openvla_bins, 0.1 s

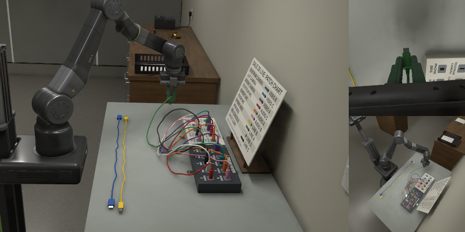R -15 -82 1914, -7 90 43, 99 0 15, 15. Base. Camera 1664, 6 -92 -39

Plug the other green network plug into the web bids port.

144 127 112 106 130 125 0 128 128 128
